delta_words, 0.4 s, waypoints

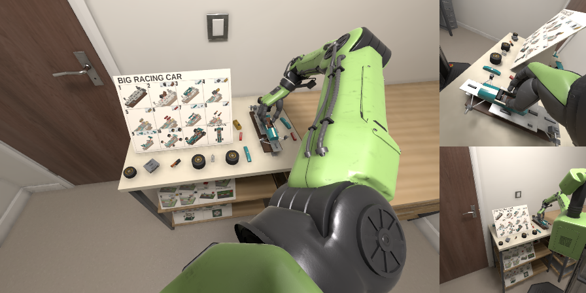R 212 479 516, 6 96 -26, -99 2 -14, 20, tips 15 30 124, 24 64 125, 6 66 126, -10 40 66. Base. Head -38 52. Camera 565, 0 79 61, 100 0 0

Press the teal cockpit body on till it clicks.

R left 1 down 5 tipnear 1 tipleft 1 close 1t500499500i500500500m500497499r500500500 B500500500 E502500
